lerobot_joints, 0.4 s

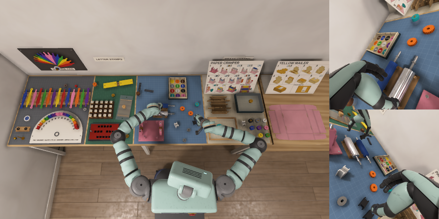R joints 86 68 -72 121 82 -76 85, 505 -138 171, 0 1 -100, 95 31 0, 37, tips 12 15 105, 20 65 106, 6 64 106. L joints 90 52 -82 84 95 -66 56, 611 136 116, -15 4 -99, -93 32 15, 51, tips 13 -8 104, 20 -71 106, 6 -71 105. Torso joints 219. Base. Camera 111 99 1420, 37 0 -93, 0 -100 0
{"right_j1.pos": 86.2, "right_j2.pos": 68.0, "right_j3.pos": -72.0, "right_j4.pos": 121.3, "right_j5.pos": 81.6, "right_j6.pos": -76.2, "right_j7.pos": 84.5, "right_grip.pos": 46, "right_thumb_x.pos": 12.2, "right_thumb_y.pos": 14.8, "right_thumb_z.pos": 104.6, "right_index_x.pos": 20.4, "right_index_y.pos": 64.9, "right_index_z.pos": 105.6, "right_middle_x.pos": 5.6, "right_middle_y.pos": 64.2, "right_middle_z.pos": 105.7, "left_j1.pos": 90.5, "left_j2.pos": 51.7, "left_j3.pos": -81.7, "left_j4.pos": 84.2, "left_j5.pos": 94.8, "left_j6.pos": -65.7, "left_j7.pos": 56.4, "left_grip.pos": 63, "left_thumb_x.pos": 12.7, "left_thumb_y.pos": -7.8, "left_thumb_z.pos": 104.4, "left_index_x.pos": 20.0, "left_index_y.pos": -71.2, "left_index_z.pos": 105.6, "left_middle_x.pos": 5.6, "left_middle_y.pos": -70.9, "left_middle_z.pos": 105.1, "t1.pos": 219.3, "forward.pos": 0.0, "left.pos": 0.0, "turn_left.pos": 0.0}

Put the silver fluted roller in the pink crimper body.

{"right_j1.pos": 85.5, "right_j2.pos": 74.9, "right_j3.pos": -73.4, "right_j4.pos": 122.8, "right_j5.pos": 81.9, "right_j6.pos": -82.8, "right_j7.pos": 98.9, "right_grip.pos": 46, "right_thumb_x.pos": 12.3, "right_thumb_y.pos": 15.0, "right_thumb_z.pos": 104.6, "right_index_x.pos": 20.3, "right_index_y.pos": 65.0, "right_index_z.pos": 105.5, "right_middle_x.pos": 5.6, "right_middle_y.pos": 63.8, "right_middle_z.pos": 105.7, "left_j1.pos": 91.7, "left_j2.pos": 45.2, "left_j3.pos": -87.8, "left_j4.pos": 78.7, "left_j5.pos": 90.7, "left_j6.pos": -68.3, "left_j7.pos": 76.4, "left_grip.pos": 63, "left_thumb_x.pos": 12.8, "left_thumb_y.pos": -8.3, "left_thumb_z.pos": 104.3, "left_index_x.pos": 19.9, "left_index_y.pos": -70.7, "left_index_z.pos": 105.6, "left_middle_x.pos": 5.4, "left_middle_y.pos": -70.1, "left_middle_z.pos": 105.0, "t1.pos": 220.0, "forward.pos": 0.0, "left.pos": 0.0, "turn_left.pos": 0.0}
